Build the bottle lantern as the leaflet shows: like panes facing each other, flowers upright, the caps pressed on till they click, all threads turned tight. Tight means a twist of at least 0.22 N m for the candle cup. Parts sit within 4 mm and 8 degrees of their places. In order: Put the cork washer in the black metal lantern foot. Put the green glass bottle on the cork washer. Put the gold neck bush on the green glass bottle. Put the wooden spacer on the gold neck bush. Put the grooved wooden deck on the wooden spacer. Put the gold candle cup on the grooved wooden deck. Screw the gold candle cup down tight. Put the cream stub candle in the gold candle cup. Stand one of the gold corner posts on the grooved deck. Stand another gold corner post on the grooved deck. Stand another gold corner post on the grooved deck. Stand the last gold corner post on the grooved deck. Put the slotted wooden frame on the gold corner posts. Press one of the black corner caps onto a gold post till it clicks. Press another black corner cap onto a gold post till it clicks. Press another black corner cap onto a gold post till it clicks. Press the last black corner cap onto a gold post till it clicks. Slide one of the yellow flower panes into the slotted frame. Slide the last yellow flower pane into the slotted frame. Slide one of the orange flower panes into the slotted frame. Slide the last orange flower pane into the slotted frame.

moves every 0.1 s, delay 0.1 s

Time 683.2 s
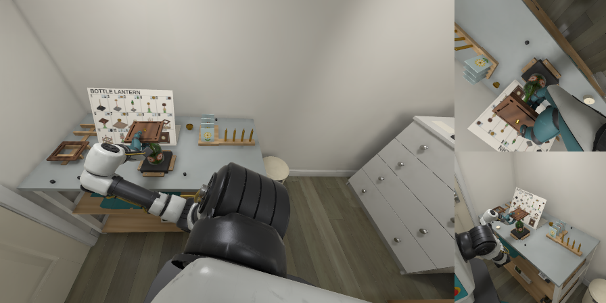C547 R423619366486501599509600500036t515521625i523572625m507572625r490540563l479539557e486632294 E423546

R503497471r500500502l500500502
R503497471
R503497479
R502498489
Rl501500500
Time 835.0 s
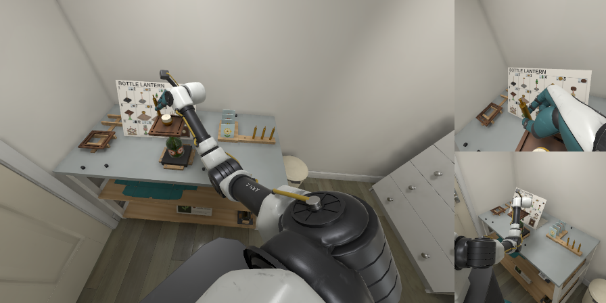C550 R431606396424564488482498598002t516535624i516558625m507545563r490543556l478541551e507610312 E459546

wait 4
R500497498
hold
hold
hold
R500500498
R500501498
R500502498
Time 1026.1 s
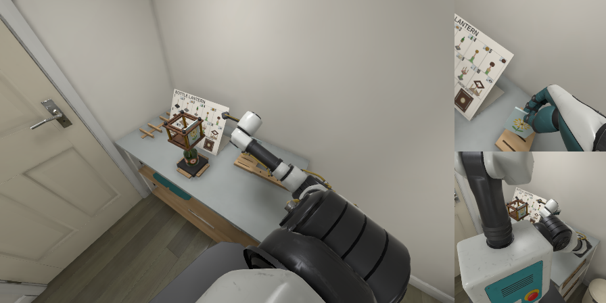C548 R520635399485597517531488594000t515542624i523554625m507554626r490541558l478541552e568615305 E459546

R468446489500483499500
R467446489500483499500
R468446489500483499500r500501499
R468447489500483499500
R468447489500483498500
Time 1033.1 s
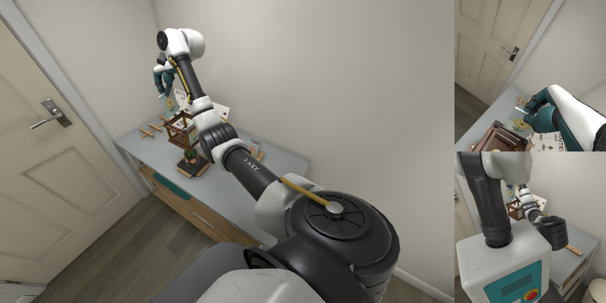C548 R441582398483598500413485548000t515542624i523554625m507554626r489543556l478542551e497583328 E459546

R500509498
R499510497501501500500
R499504498
R500502498
R500502498
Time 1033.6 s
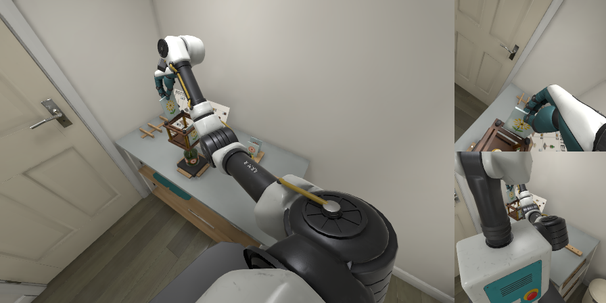C548 R441586398483598501414484548000t515542624i523554625m507554626r489543556l478542551e497586327 E459546

R500503498
R500503498
R500502498
R500502498
hold
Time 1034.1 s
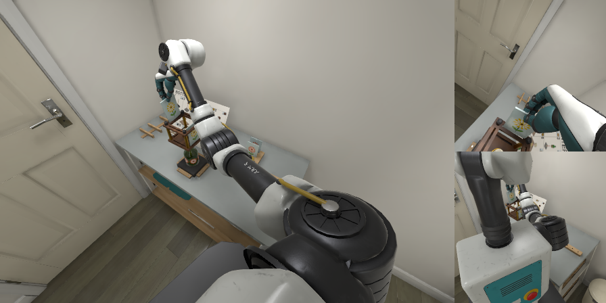C548 R441588398483598501414484548000t515542624i523554625m507554626r489543556l478542551e498587326 E459546

hold
hold
R499499497
hold
R499501497
R500502498500500501500
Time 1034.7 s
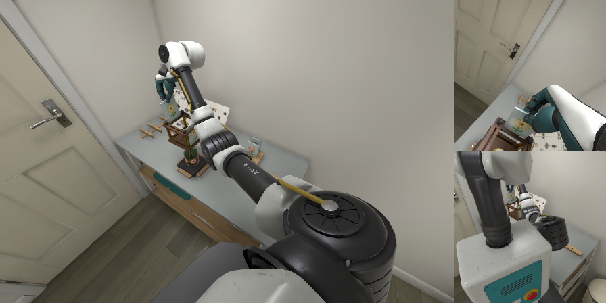C548 R440589397483598501414484548000t515542624i523554625m507554626r489543556l478542551e498588326 E459546

R502504501497500502500
R505505505494500504500
R506506508492500505500
R505507507493500505500
R503505503
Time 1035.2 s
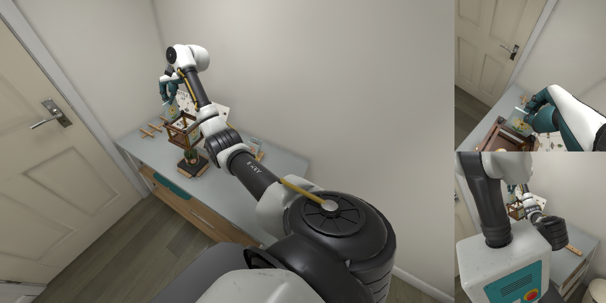C548 R442592399478597493415484550000t515542624i523554625m507553626r489543556l478542551e501588328 E459546

R501502500t507547467i494475486m497472480
R500500498500500500500
hold
R500498498
hold
hold
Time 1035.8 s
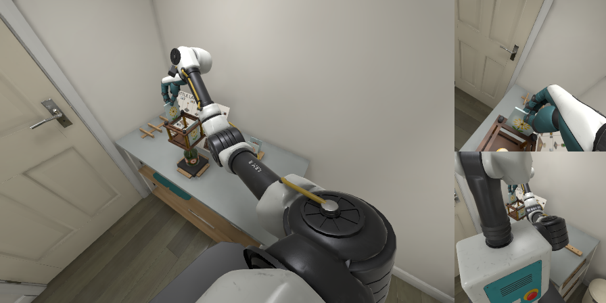C548 R442594400476597491415484550000t515542624i524554625m506553626r489543556l478542551e503587329 E459546

R500511498
R500525498
R500536497500501499500
R500533498
R500522498
R500510498
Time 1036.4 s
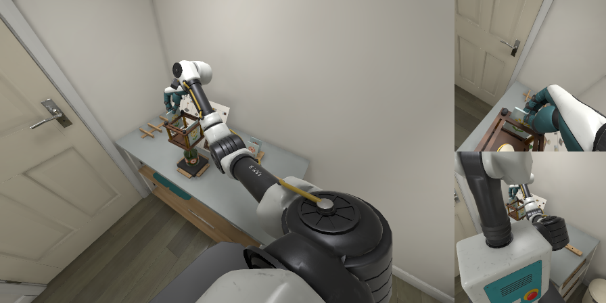C548 R442606400477597491415484551000t515542624i524554625m506553626r489543556l478542551e504594326 E459546

hold
hold
hold
R500499499
hold
R500499499
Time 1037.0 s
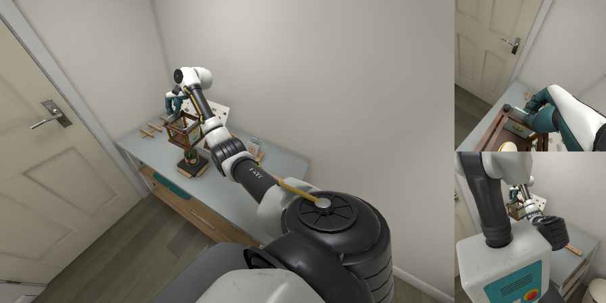C548 R442609400477597491415484551000t515542624i524554625m506553626r489543556l478542551e505595326 E459546

R500499499
R500500498
R500500498
R500501498
R500502498
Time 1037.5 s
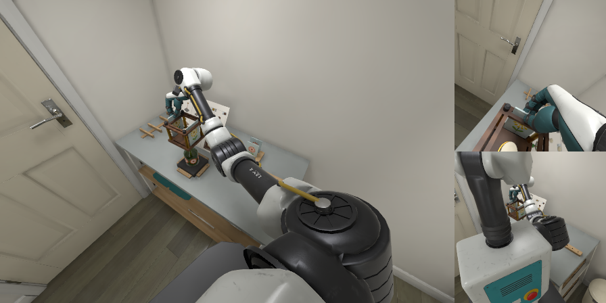C548 R442610400477597491415484551000t515542624i524554625m506553626r489543556l478542551e505595325 E459546

hold
hold
hold
hold
hold
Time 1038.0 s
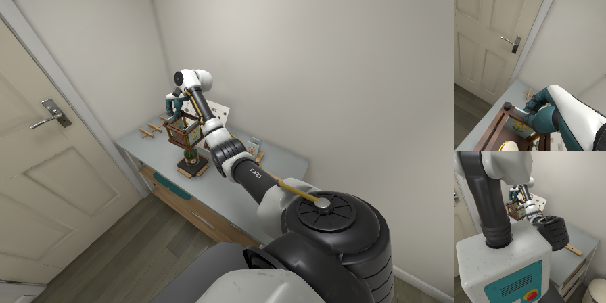C548 R442611400477597491415484551000t515542624i524554625m506553626r489543556l478542551e505596325 E459546

hold
hold
R500500498
R500501499
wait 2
R500501498500500500500t505538478i495480490m498478486
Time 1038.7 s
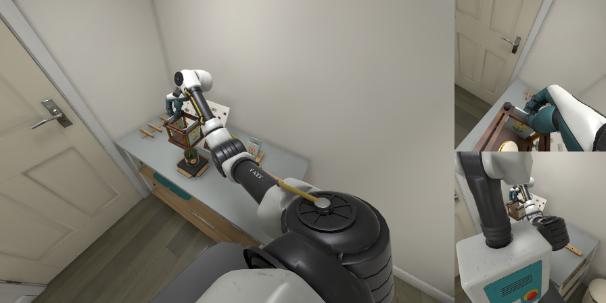C548 R442611401477597492415484551000t515542624i524554625m506553626r489543556l478542551e505596326 E459546

Rt501514495i498493497m499492496
Rt500499500i500501500m500501500
Rt500497500i500503500m500503500
Rt500496499i500505500m500505500
Rt500489499i500510499m500509499r500498504l501498502
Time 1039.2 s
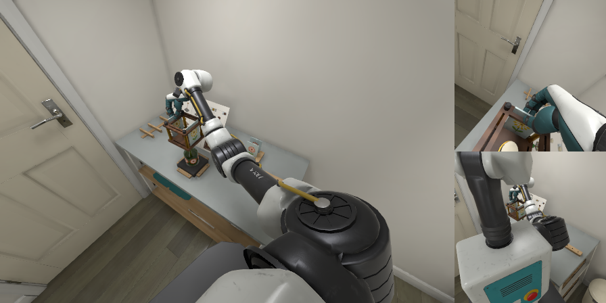C548 R442611401476597492415484551001t515540624i524556626m506555626r489543556l478542551e505596326 E459546

Rt500488500i500509500m500509500r500499504l501497503
Rt499488501i500502500m500506500r500498507l500499504
R500499498t499490501m500501500l500499503
R500494498t499491502m500498500r500500504
R500487499t500498501r500500502l501500502
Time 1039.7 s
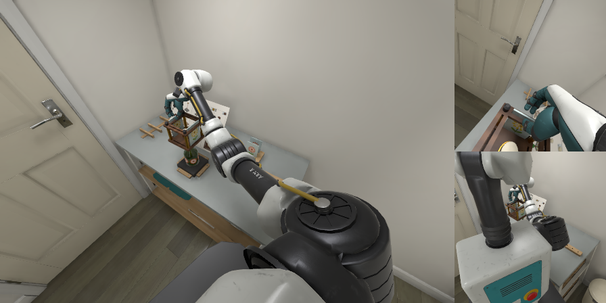C548 R442611400476597492415484551017t515533623i524564625m506565625r490541561l478539555e505596325 E459546

R500480499t500504501r500500502l501500502
R500480498t500505500r500500502
R500484498t500504500l500500502
R500490498
Rl500500502
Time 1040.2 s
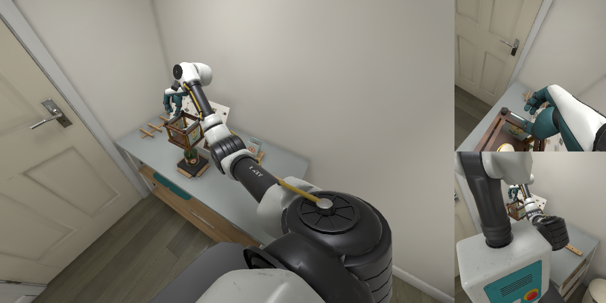C548 R442605400476597492415484551017t515530624i524562625m506563625r490541565l479539558e504593326 E459546

hold
hold
R509492509500505500500t500499500i500501500m500501500
R518488518500511500500
R530488524500516500500
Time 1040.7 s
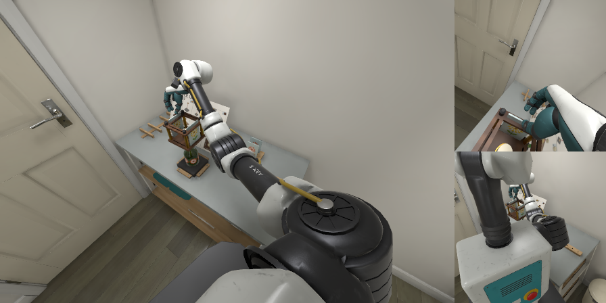C548 R444603403476597492417484554017t515531624i524563625m506563625r490541566l478539560e504592327 E459546

R537496522499519500500
R543504518499521500500
R544510513499521500500
R545516508500521500500
R545518505500520500500
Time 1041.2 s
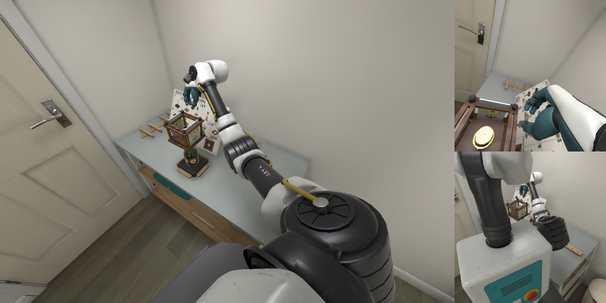C548 R460603412475597498436485575018t515530624i524563625m506564625r490541566l478539560e514596329 E459546

R545523501499520500500
R546525500499521500500
R545528497499521500500
R545528496499521499500
R545529495499521499500
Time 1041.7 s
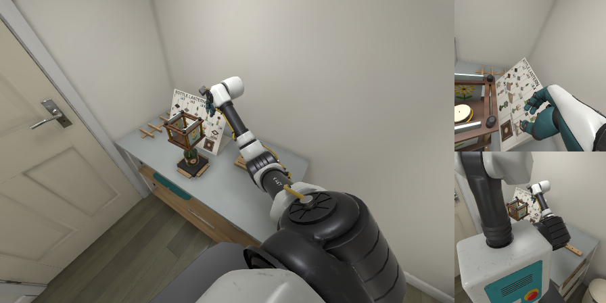C548 R484616414475597506469486594018t515530624i524563625m506564625r490541566l478539560e532608323 E459546

R545529495499521499500
R545530495500521500500
R545530495499521500500
R545531495499520500500
R546530495499521500500
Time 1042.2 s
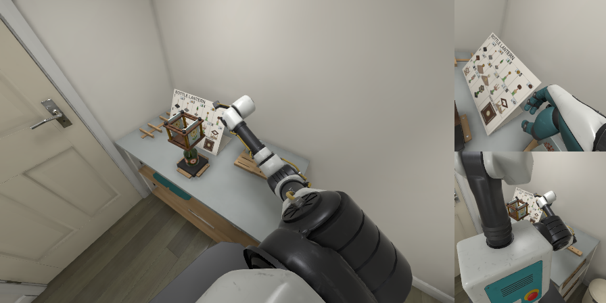C548 R506631413479597513503488599018t515530624i524563625m506564625r490541566l478539560e550614315 E459546

R546531494499521499500
R547531494499521499500
R546532495499521499500
R546532495500520500500
R542528495500518500500
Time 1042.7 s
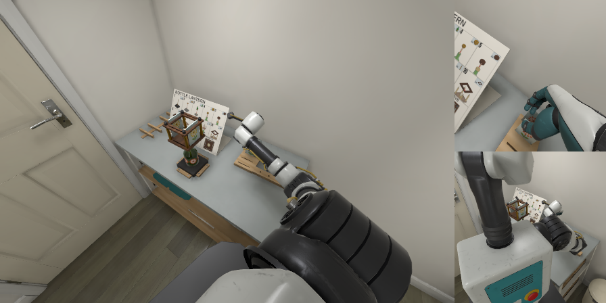C548 R528647412485597518536489592018t515530624i524563625m506564625r490541566l478539560e563615309 E459546

R535523496500515500500
R521513497499510500500
R509506498
hold
hold
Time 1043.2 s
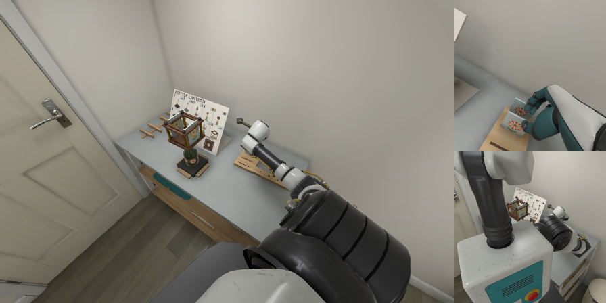C548 R541656411488597519552490585018t515530624i524563625m506564625r490541566l478539560e567615306 E459546

hold
hold
hold
R499498500
R498498500
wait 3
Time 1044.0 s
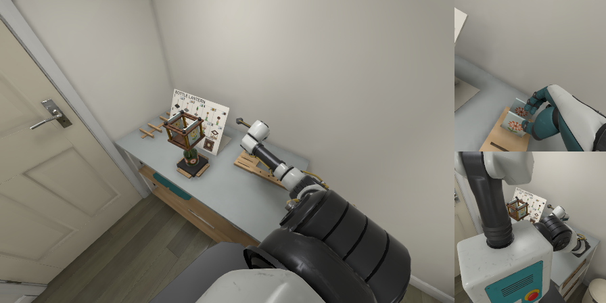C548 R540656411488597519552490585018t515530624i524563625m506564625r490541566l478539560e567616306 E459546

R499506501
R498514502
R497519503
R497518502
R498512501501500500500
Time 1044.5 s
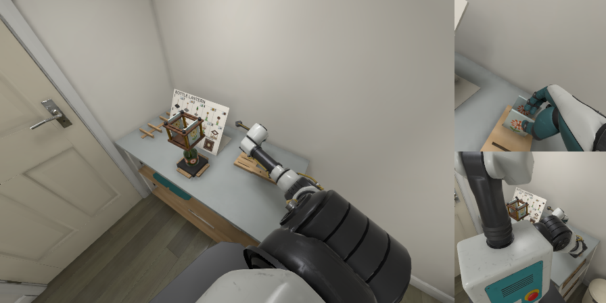C548 R540661412488597519552490585018t515530624i524563625m506564625r490541566l478539560e563618306 E459546

R499507500
hold
R500499499
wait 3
Rt500506500i500496500m500495500
hold
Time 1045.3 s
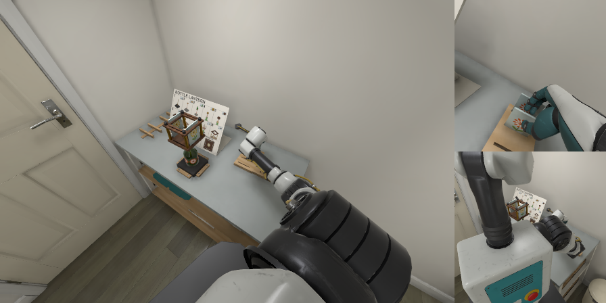C548 R539665412488597520552489585018t515530624i524563625m506564625r490541566l478539560e561619305 E459546

Ri500496500m500495500
Rt500505500i500495500m500495500
Rt500505500m500495500
Rt500505500i500495500m500494500
Ri500495500m500494500
